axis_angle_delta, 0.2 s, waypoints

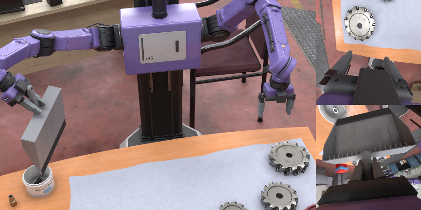R 543 -462 1062, 11 64 -76, -94 32 14, 26. L 541 361 931, 0 0 -100, 0 -100 0, 94. Camera 1715 -152 2031, -76 6 -65, 11 99 -4

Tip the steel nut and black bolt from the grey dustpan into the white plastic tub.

right position: -0.5 -1.1 0.1; rotation: 0.92 -0.34 -0.18 2.7; gripper: 1.6
left position: 0.0 0.1 0.0
